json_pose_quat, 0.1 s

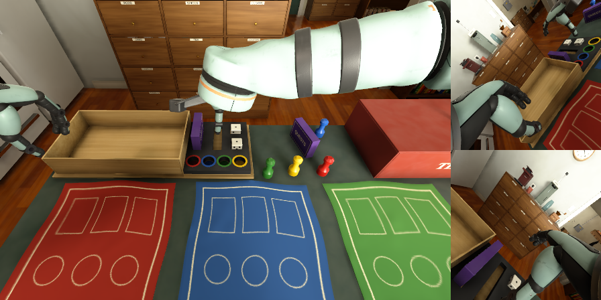R 644 21 115, 22 5 -97, 97 5 22, 81, tips 13 -21 97, 18 100 98, 3 101 99. L 494 278 171, 0 -1 -100, -98 17 0, 35, tips 12 -15 104, 18 -63 106, 3 -63 105. Base. Head 0 28. Camera 267 2 400, 66 0 -75, 0 -100 0
{"right": {"position": [0.644, 0.021, 0.115], "rotation": [0.064, 0.683, 0.722, 0.094], "gripper": 0.081, "thumb": [0.013, -0.021, 0.097], "index": [0.018, 0.100, 0.098], "middle": [0.003, 0.101, 0.099]}, "left": {"position": [0.494, 0.278, 0.171], "rotation": [0.001, 0.642, -0.766, 0.003], "gripper": 0.035, "thumb": [0.012, -0.015, 0.104], "index": [0.018, -0.063, 0.106], "middle": [0.003, -0.063, 0.105]}, "base": [0.000, 0.000, 0.000], "head": [0.002, 0.488]}

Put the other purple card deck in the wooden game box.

{"right": {"position": [0.643, -0.014, 0.114], "rotation": [0.056, 0.671, 0.735, 0.083], "index": [0.017, 0.100, 0.098], "middle": [0.003, 0.100, 0.099]}, "left": {"rotation": [0.000, 0.642, -0.766, 0.002], "index": [0.018, -0.064, 0.106], "middle": [0.003, -0.062, 0.105]}}
